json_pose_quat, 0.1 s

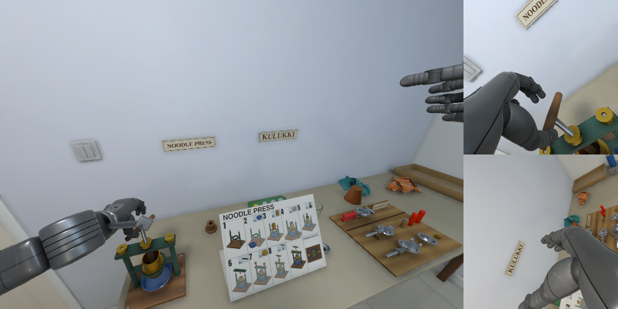R 352 -300 695, 87 45 -21, 43 -89 -15, 96, tips 15 -12 123, 21 106 124, 4 106 125, -13 107 122, -28 104 102. L 430 299 310, 34 8 -94, -91 -21 -35, 54, tips 18 -13 124, 23 -82 126, 7 -82 126, -10 -40 66, -21 -39 59. Base. Camera 83 1 696, 92 2 -40, 2 -100 0
{"right": {"position": [0.352, -0.300, 0.695], "rotation": [0.196, -0.768, -0.126, -0.597], "gripper": 0.096, "thumb": [0.015, -0.012, 0.123], "index": [0.021, 0.106, 0.124], "middle": [0.004, 0.106, 0.125], "ring": [-0.013, 0.107, 0.122], "little": [-0.028, 0.104, 0.102]}, "left": {"position": [0.430, 0.299, 0.310], "rotation": [0.137, -0.770, 0.613, -0.110], "gripper": 0.054, "thumb": [0.018, -0.013, 0.124], "index": [0.023, -0.082, 0.126], "middle": [0.007, -0.082, 0.126], "ring": [-0.010, -0.040, 0.066], "little": [-0.021, -0.039, 0.059]}, "base": [0.000, 0.000, 0.000]}

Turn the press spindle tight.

{"right": {"position": [0.351, -0.298, 0.695], "rotation": [0.196, -0.769, -0.125, -0.596]}, "left": {"position": [0.454, 0.332, 0.310], "rotation": [0.135, -0.770, 0.614, -0.109], "gripper": 0.057, "thumb": [0.016, -0.010, 0.124], "index": [0.023, -0.083, 0.126]}}
